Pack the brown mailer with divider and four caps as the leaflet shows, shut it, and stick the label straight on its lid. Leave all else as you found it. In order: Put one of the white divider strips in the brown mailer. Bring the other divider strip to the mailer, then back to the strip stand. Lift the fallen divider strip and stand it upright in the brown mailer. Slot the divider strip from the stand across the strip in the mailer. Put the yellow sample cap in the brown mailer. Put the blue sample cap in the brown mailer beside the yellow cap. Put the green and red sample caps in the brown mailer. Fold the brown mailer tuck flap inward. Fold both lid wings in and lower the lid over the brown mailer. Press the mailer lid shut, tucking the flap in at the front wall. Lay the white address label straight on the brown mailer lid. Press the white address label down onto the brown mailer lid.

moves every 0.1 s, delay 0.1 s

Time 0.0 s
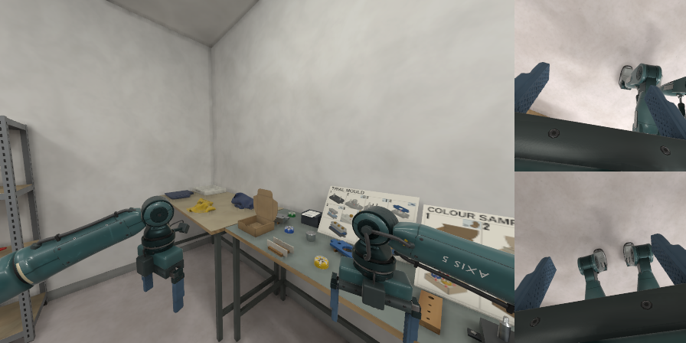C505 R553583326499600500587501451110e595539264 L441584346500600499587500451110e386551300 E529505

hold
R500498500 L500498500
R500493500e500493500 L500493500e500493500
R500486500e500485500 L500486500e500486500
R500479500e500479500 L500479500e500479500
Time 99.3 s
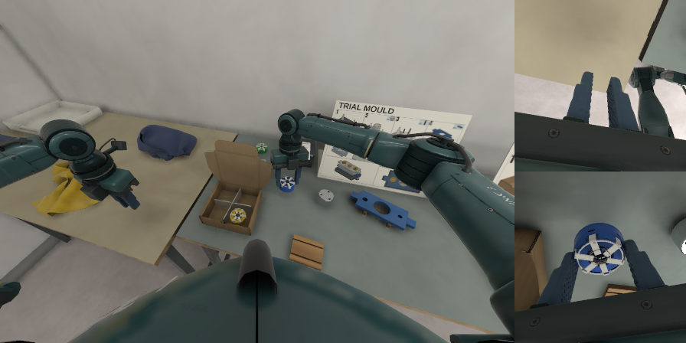C546 R523610347502598480599500512054e579551309 L412598316501600500597499476018e367545256 E500546

R499494471500519500500
R499494470499519500500e521499491
R499494471499519500500
R499493472500519500500
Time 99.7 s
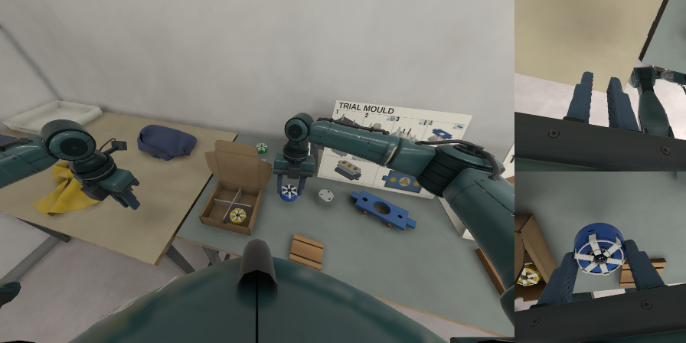C546 R523607335497598480599500484054e588552305 L412598316501600500597499476018e367545256 E500546

R499494472500518500500
R499493471499519500500
R499493471499519500500
R499494471500519500500
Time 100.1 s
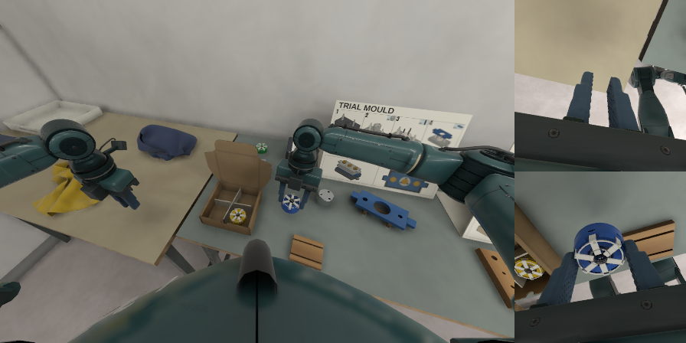C546 R523604323491598482590500457054e596552301 L412598316501600500597499476018e367545256 E500546

R499494472500519500500
R498493473499519500500
R498494474499519500500
R496495477500519500500
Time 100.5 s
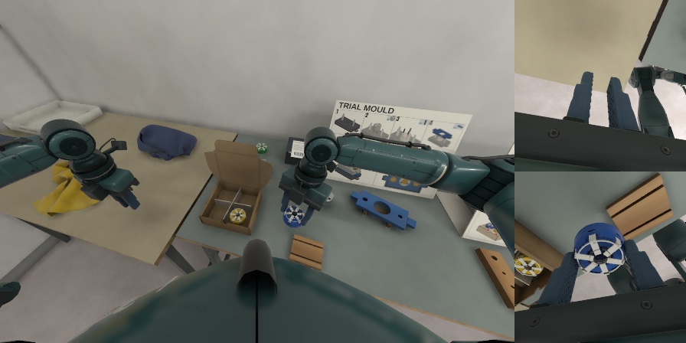C546 R522601311487598485575500434054e601552297 L412598316501600500597499476018e367545256 E500546

R494496482500519500500
R490497486500518500500
R483498491500513500500e490500508
R475500497500507500500e480501515
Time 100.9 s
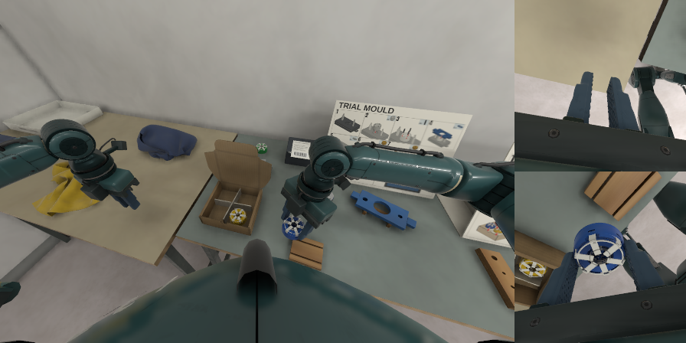C546 R520600303483598488556500417054e603553295 L412598316501600500597499476018e367545257 E500546

R466503509e469504520
R459506519e460506522
R454507525e454504522
R453508526
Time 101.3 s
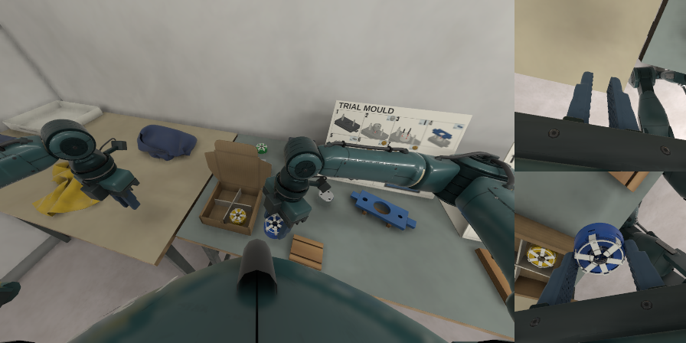C546 R506601305483598489548499412054e590555303 L412598316500600500597500476018e367545257 E500546

R453508527
R453508527
R452508528
R453507528
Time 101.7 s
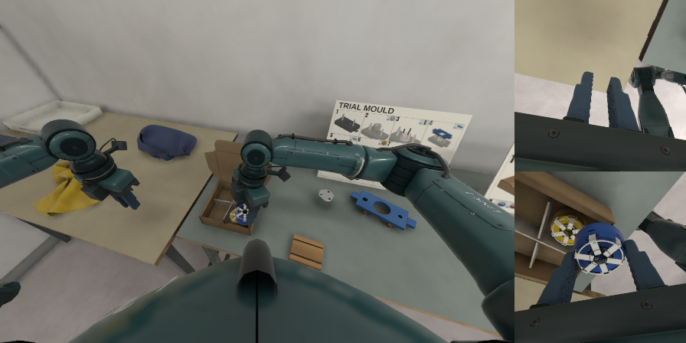C546 R486604316483598489548499412054e570556310 L412598316500600500597500476018e367545257 E500546

R453507529
R456507527
R472505517
R490501506
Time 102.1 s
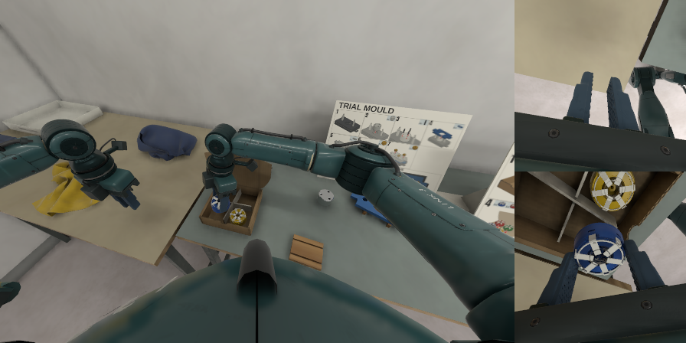C546 R466608327483598489548498413054e547556311 L412598316500600500597500476018e367545256 E500546

hold
hold
R504510497501500500500e506502500
R507520494e510507499
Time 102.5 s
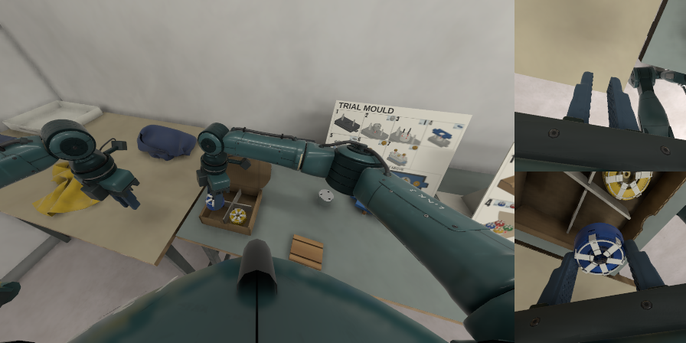C546 R463608329482598490548500413054e545556310 L412598316500600500597499476018e367545256 E500546

R506522495
R503520498
R500516500
R500513500
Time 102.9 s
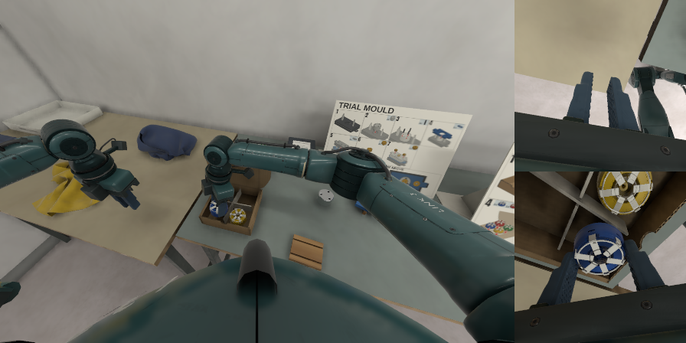C546 R465616327482598490548500412054e547559310 L412598316501600500597499476018e367545256 E500546

R501509500
hold
hold
hold
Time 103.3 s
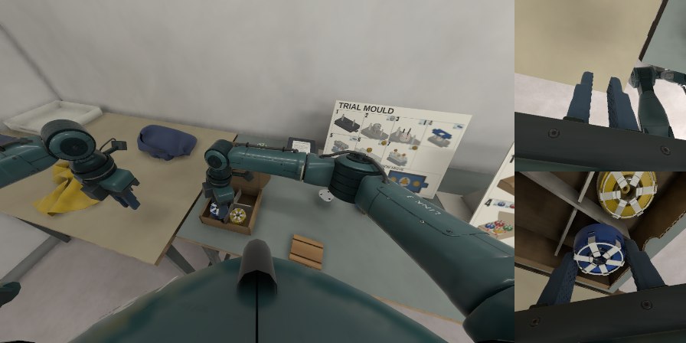C546 R465618327482598490548500413055e547561309 L412598317500600500597499476018e367545257 E500546

R501507500
R500509500
R499511499
R499512499
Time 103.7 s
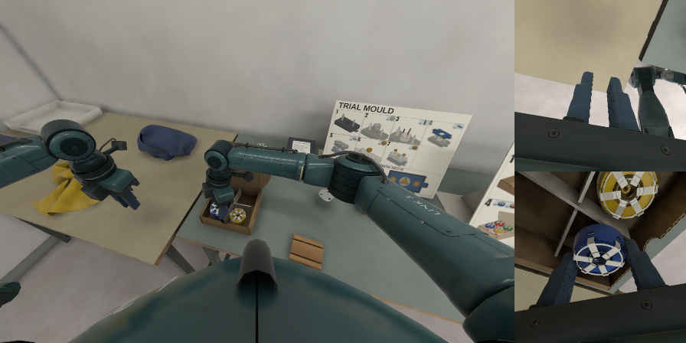C546 R465619327482598490548500412055e546561309 L412598316500600500597499476018e367545257 E500546

R502499501
R503498501500500500505
hold
hold
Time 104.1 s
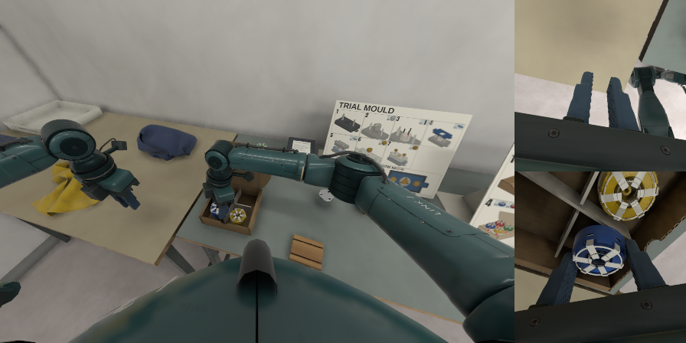C546 R465619327482598490548500412055e547561309 L412598316501600499597499476018e367545256 E500546

hold
hold
R500499501500502500500
R500498501500503500500
R498498501501505501500
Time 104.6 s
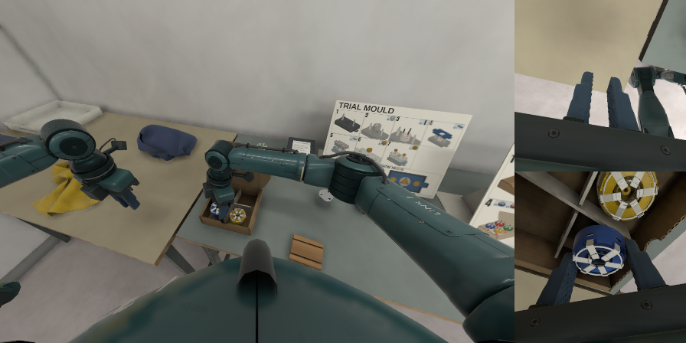C546 R465619327482598490547500412055e547561309 L412598316501600500597499476018e367545256 E500546

R497499501501507500500
R497500501500507500500
R497501501500507500500
R498503500
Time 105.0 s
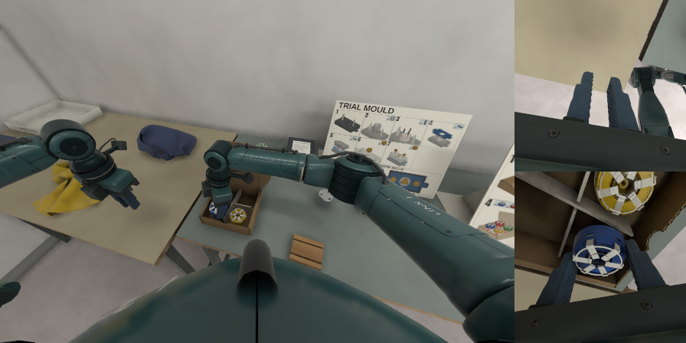C546 R464618328481598492539500408055e547561309 L412598316501600500597499476018e367545256 E500546

R499503500500502500500
R500502500
R500501500
hold
hold
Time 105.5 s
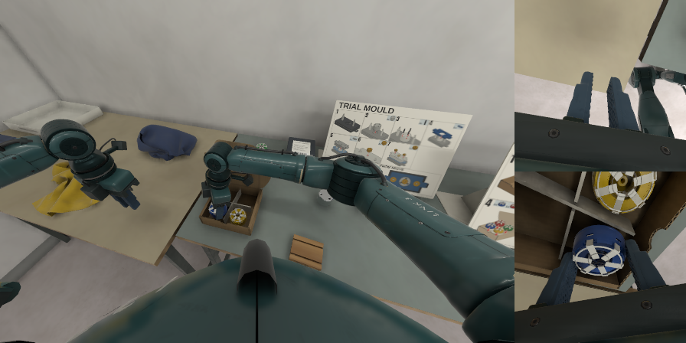C546 R464619328481598493535501407055e546562309 L412598316501600500597499476018e367545256 E500546

R500501500
R500503500
R500505500
R499506499
R499506499
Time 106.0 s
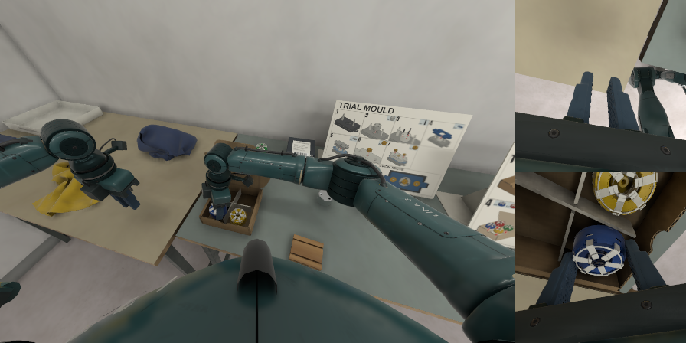C546 R464620328481598493536500407055e546563308 L412598316501600500597499476018e367545256 E500546

R499505500
R500505500
R501504500
R502503499
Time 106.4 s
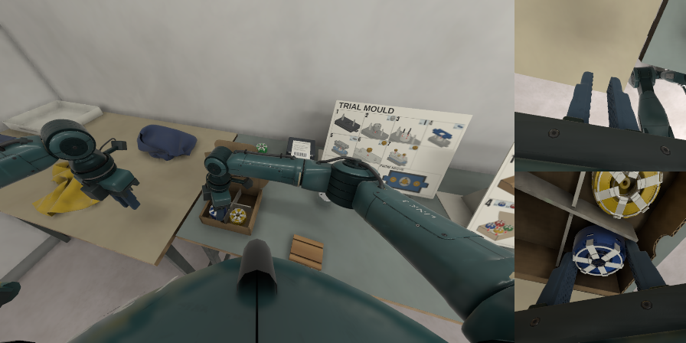C546 R463623328481598493536500407055e546564308 L412598316501600500597499476018e367545256 E500546

R502502499
R503502499
R504501499
R504501499
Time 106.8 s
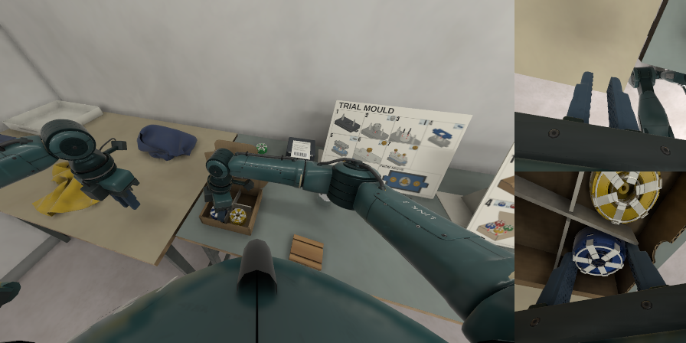C546 R464624327481598493536501407055e547564308 L412598316501600500597499476018e367545256 E500546

R504502499
R502503499
R501504500
R500505500
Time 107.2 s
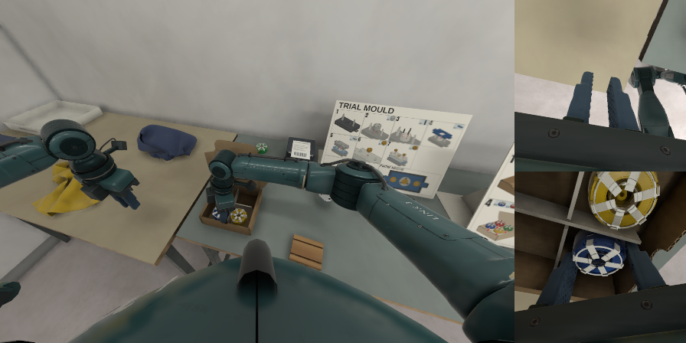C546 R466625327481598493535501406055e548565308 L412598316501600500597499476018e367545256 E500546

R500507500
R500499500
hold
hold
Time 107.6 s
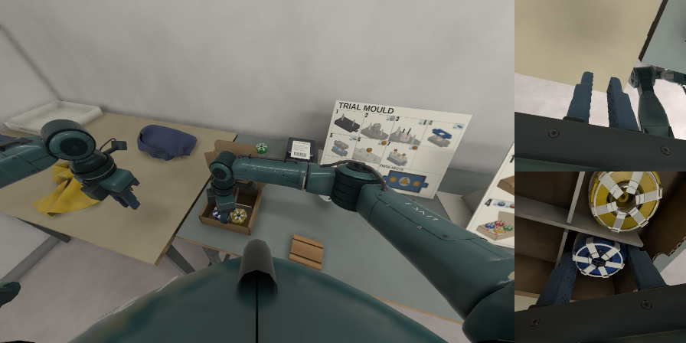C546 R466625327480598493535501406055e548565308 L412598316500600500597499476018e367545257 E500546

hold
hold
hold
R500500500500500500510
R500500499500500500505
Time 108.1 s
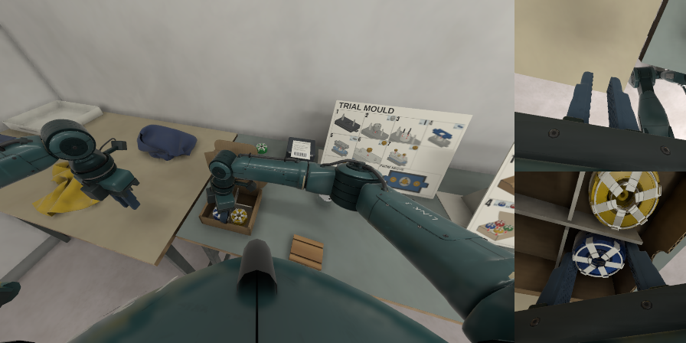C546 R466625327481598493536500407055e548565308 L412598316501600500597499476018e367545256 E500546

hold
hold
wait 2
R500497501
R500488501
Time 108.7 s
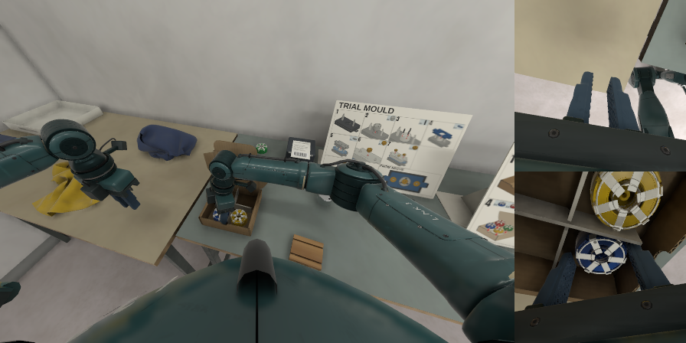C546 R466625327481598493536500407060e548565308 L412598316501600500597499476018e367545256 E500546

R500478501
R501468501
R506466501500498500500
R513473500502494500500
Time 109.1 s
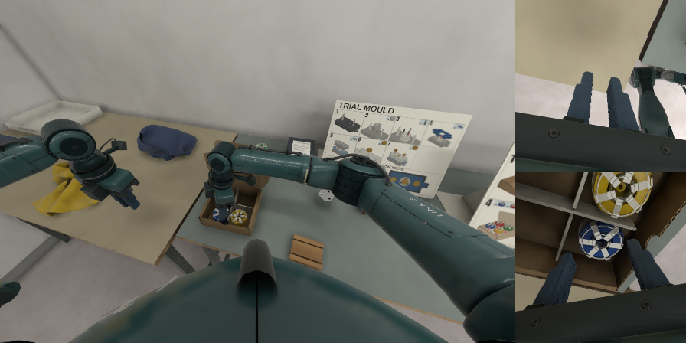C546 R466616327481598493536501407060e549562309 L412598316501600500597499476018e367545256 E500546

R520483499503489500500
R526491500504485499500e524491503
R529496500505483499503e526491502
R530498499505482499500
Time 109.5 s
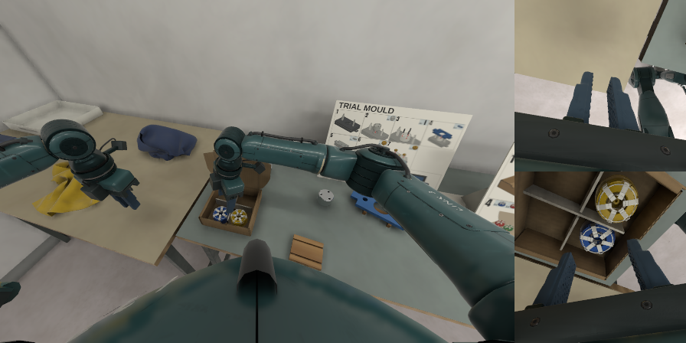C546 R474608327482598495549505413060e557557311 L412598316501600500597499476018e367545256 E500546

R530497499505482499504
R530498499504483499500
R529498499504483499500
R529498499505482499500
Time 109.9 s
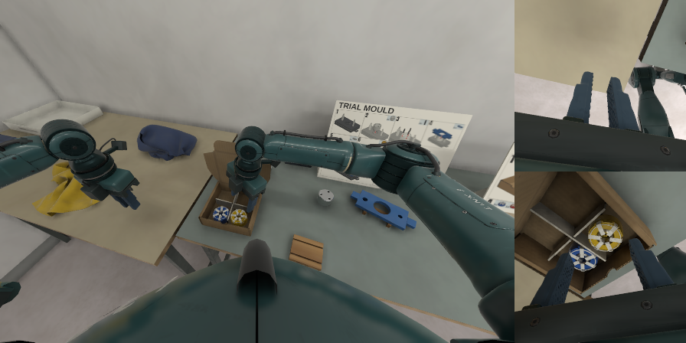C546 R487607327484599498570510429064e569555310 L412598316501600500597499476018e367545256 E500546

R530497500505482500500
R529497500505483500503
R529497500505483499500
R529497499505482499500
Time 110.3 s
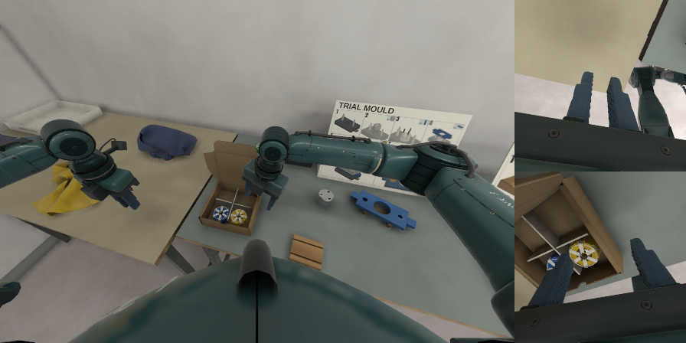C546 R500606327484599502586515451067e582553307 L412598316501600500597499476018e367545256 E500546

R529497499505482499500
R529497500505483499500
R530497500504483499503e528491486
R529497499504483500500e526491485
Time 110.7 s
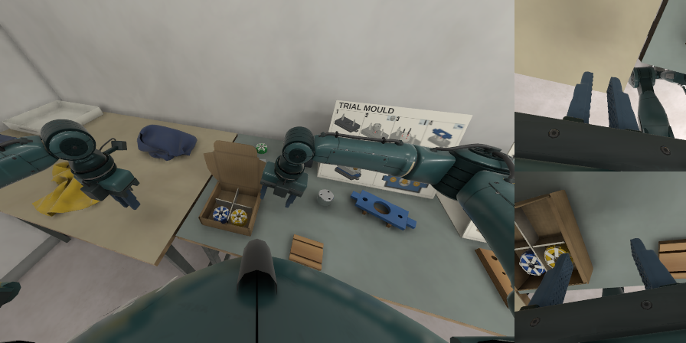C546 R512604327484599506596517476067e593551302 L412598316501600500597499476018e367545256 E500546

R529498499505482500500
R529498499505482499500
R529497499505482499500
R528497500505483500500
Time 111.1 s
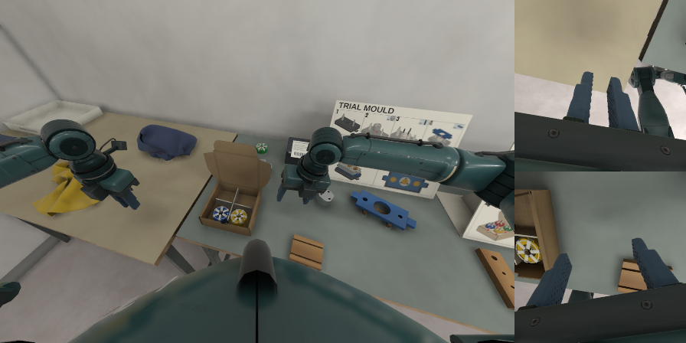C546 R525603326483598509599517503070e605548295 L412598316501600500597499476018e367545256 E500546

R529497500505482500504
R529497499505482499500
R529497499505482499505
R529497499505483500500
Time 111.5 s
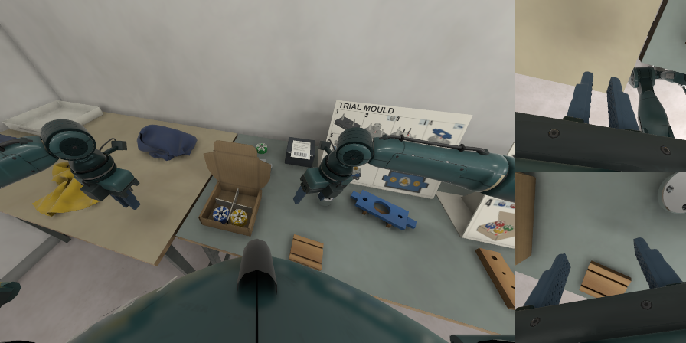C546 R535602326481597512595516527074e615546285 L412598316501600500597499476018e367545256 E500546

R528497499505483500500
R528497499505483499500
R529498499505482499500
R529498499505482500503
